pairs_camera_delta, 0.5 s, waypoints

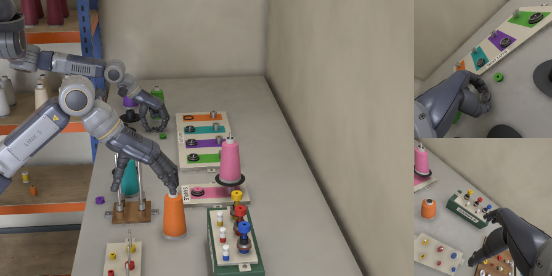R -130 97 1256, 1 91 42, 100 -4 6, 96, tips 15 -12 123, 21 106 124, 4 106 125, -13 107 122, -28 104 102. L -182 -36 2110, 5 91 42, -100 7 -4, 29, tips 15 -25 124, 24 -69 125, 7 -69 125, -10 -40 66, -21 -39 60. Base. Camera 1693, -1 -91 -41

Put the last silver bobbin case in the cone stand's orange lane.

R: position x=+0 y=+0 z=+0 rotation rx=+0.1 ry=+0.0 rz=+0.0 thumb thumb_x=+0 thumb_y=+0 thumb_z=+0 | L: position x=+0 y=+0 z=+0 grip=-21 thumb thumb_x=+1 thumb_y=-14 thumb_z=-3 index index_x=-1 index_y=+9 index_z=-1 middle middle_x=+0 middle_y=+9 middle_z=-2 ring ring_x=+0 ring_y=+0 ring_z=-4 little little_x=+0 little_y=+0 little_z=-3 | base forward=+0 left=+0 turn_left=+0.0
